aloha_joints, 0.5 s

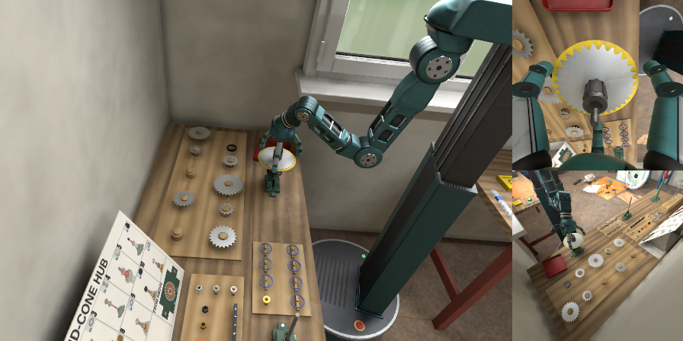R joints -9 6 120 -21 -92 -152, 442 20 159, -1 1 -100, -90 44 1, 146, tips 0 -81 153, 71 41 153, -70 41 153. Torso joints 728. Base. Camera 321 980 914, 15 -74 -66, -95 -29 11
[-0.160, 0.105, 2.088, -0.370, -1.597, -2.647, 0.99, 0.000, -0.081, 0.153, 0.071, 0.041, 0.153, -0.070, 0.041, 0.153, 0.728, 0.000, 0.000, 0.000]

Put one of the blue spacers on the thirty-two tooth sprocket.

[-0.215, 0.234, 2.254, -0.398, -1.861, -2.758, 0.73, 0.000, -0.065, 0.153, 0.051, 0.029, 0.153, -0.051, 0.029, 0.153, 0.728, 0.000, 0.000, 0.000]
